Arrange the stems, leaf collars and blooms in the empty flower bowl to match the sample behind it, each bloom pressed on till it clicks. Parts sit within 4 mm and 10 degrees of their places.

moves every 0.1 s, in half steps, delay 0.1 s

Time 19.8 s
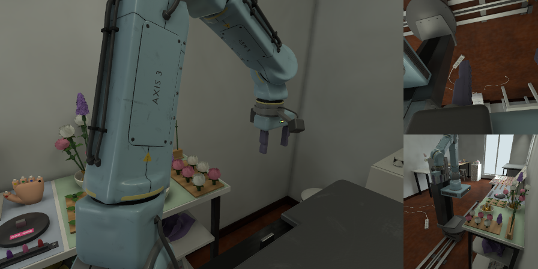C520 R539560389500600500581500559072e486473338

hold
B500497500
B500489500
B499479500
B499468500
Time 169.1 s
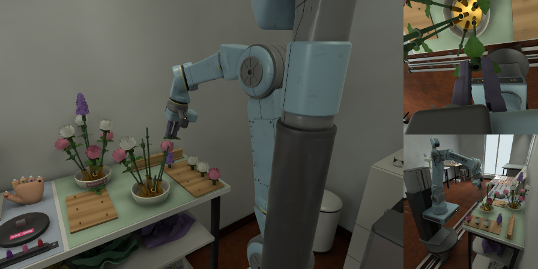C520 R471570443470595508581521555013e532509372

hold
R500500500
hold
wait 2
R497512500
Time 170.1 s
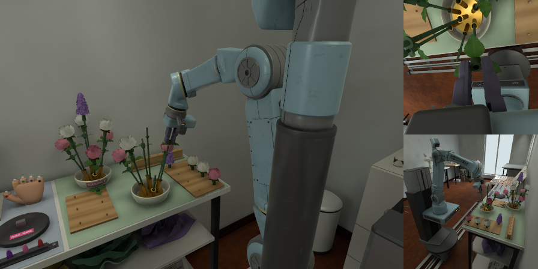C520 R470576443470595508581521555013e531510373

R497510500
hold
R500502500
hold
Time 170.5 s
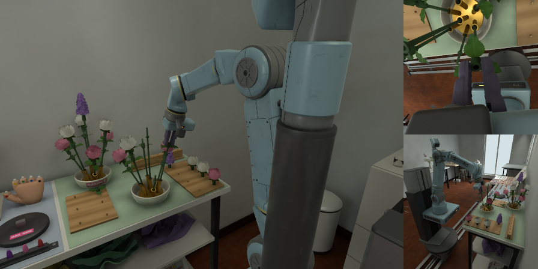C520 R469578443470595508581521555013e530510374

hold
R497512500
R494524500
R493526501
R494520500
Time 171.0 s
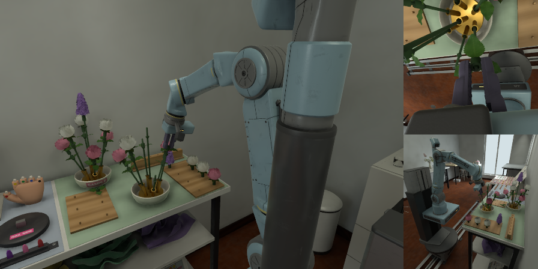C520 R468581443470595508581521555013e530510375

R497514500
R497510500
R499506501
R499504499500500500515
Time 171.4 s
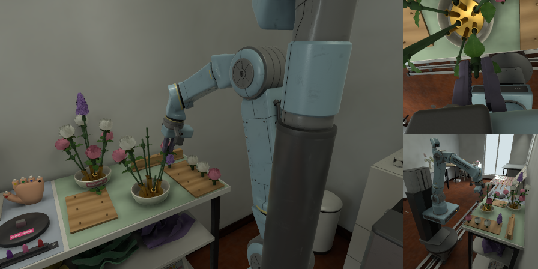C520 R468584443470595508581521555013e529510376

R500502500
hold
hold
hold
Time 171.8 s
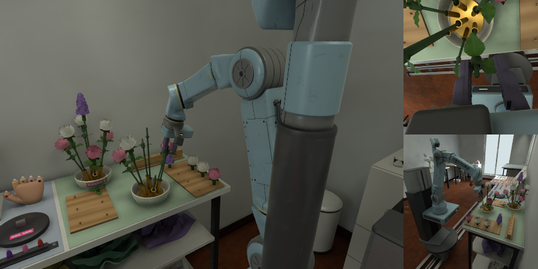C520 R468584443470595508581521555027e529510376

hold
hold
R497500497
R493498496
hold
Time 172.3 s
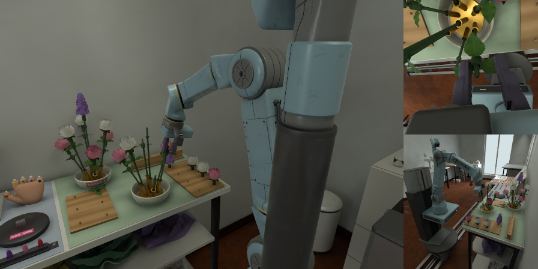C520 R468584443470595508581521555028e529510376

R499498499
hold
hold
hold
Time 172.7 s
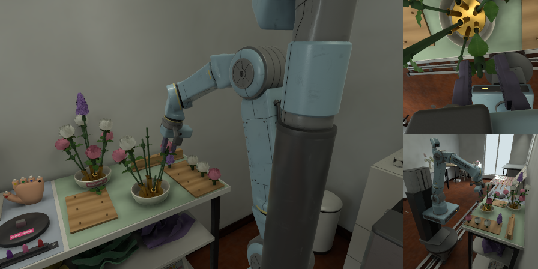C520 R467584442470595508581521555028e529510376

R504482499
R511464498
R517458498501500499500
R520466503504500496533
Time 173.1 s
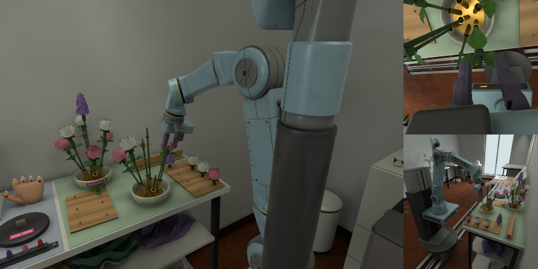C520 R469579442470595508581521555028e530510374

R535486520507498490500
R554510534509496486500
R566536550508496485500
R573552555509498486500
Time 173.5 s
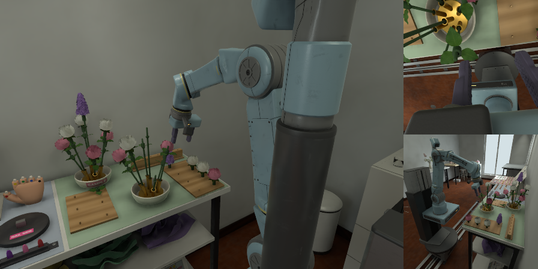C520 R478577447477597513581511557057e532509373

R569566556506498489500
R566572553506498492500
R558580553504500493500
R547580547
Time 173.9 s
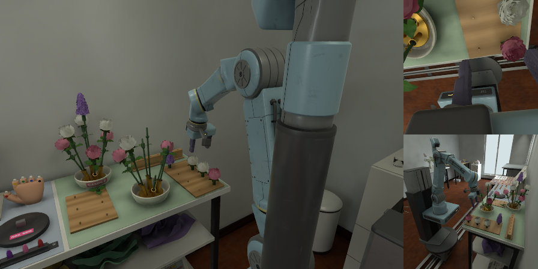C520 R493592459485597517581502559061e531511380

R528572539501500499500
R515560530501500499500
R502540520
R495526513
